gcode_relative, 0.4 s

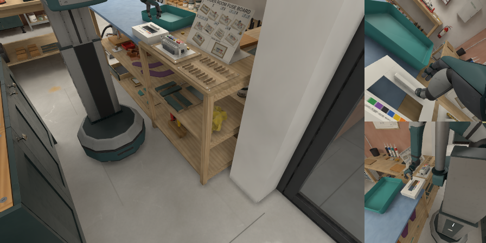R 42 516 988, 0 0 -100, 0 100 0, 34, tips 15 22 124, 21 71 125, 4 72 125. Base. Camera 1485 -215 1486, -61 39 -68, 56 82 -3

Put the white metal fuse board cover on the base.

G91 G1 X0.0 Y0.0 Z0.0 A0.0 B0.0 C0.0 S34.6
M100 (base) -22.3 0.0 0.0
